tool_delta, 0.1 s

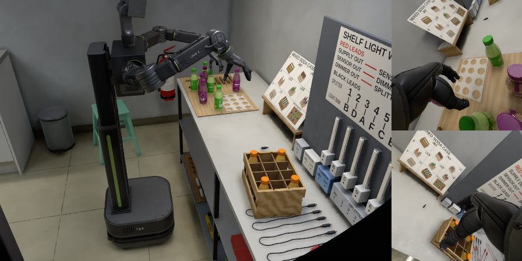R 167 553 1320, 0 100 0, 99 0 16, 81, tips 13 -10 103, 18 89 104, 3 90 105, -11 90 102, -24 88 86. L 122 799 2050, 0 100 0, -86 0 51, 50, tips 13 -8 105, 20 -71 106, 5 -71 106, -9 -33 56, -18 -33 50. Base. Camera 1806, 0 52 85, 100 1 0

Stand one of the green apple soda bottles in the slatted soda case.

R499501501500500500500t500500500 L500499500500500500501t500500500i500500500m500500500r500499499l500500499 B488521520
